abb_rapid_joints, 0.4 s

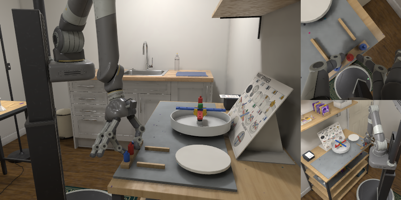R joints 68 41 -3 132 3 -20 101, 221 -464 53, 12 -39 -91, -96 -29 0, 32, tips 0 -29 175, 30 124 157, 0 27 178, -30 124 157. Torso joints 893. Base. Camera 33 -1181 416, 34 91 -25, 93 -36 -2
MoveAbsJ [67.7,41.4,-2.9,132.1,3.3,-20.5,100.6], vmax, fine, tool0;
g_MoveTo 32.5;
Set_thumb [0.0,-29.2,175.4];
Set_index [30.3,124.2,157.1];
Set_middle [0.0,26.6,177.8];
Set_ring [-30.3,124.4,156.8];
Set_torso [893.2];
Set_base [0.0,0.0,0.0];

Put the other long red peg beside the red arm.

MoveAbsJ [67.6,41.4,-2.9,132.1,3.4,-20.6,100.6], vmax, fine, tool0;
g_MoveTo 24.4;
Set_thumb [0.0,-25.1,175.4];
Set_index [30.3,124.0,157.1];
Set_middle [0.0,22.6,177.8];
